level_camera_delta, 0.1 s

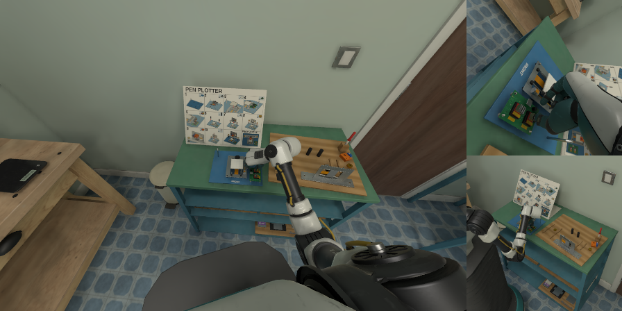R 93 602 440, 2 96 29, -100 0 9, 7, tips 14 31 124, 15 63 126, 7 43 74, -10 40 66, -21 39 60. Base. Head -15 48. Camera 656, 0 76 65, 100 -1 0

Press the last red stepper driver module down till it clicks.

R500510499499500500501t501499500i500501499m500500500r500500500l500500500 B500500500
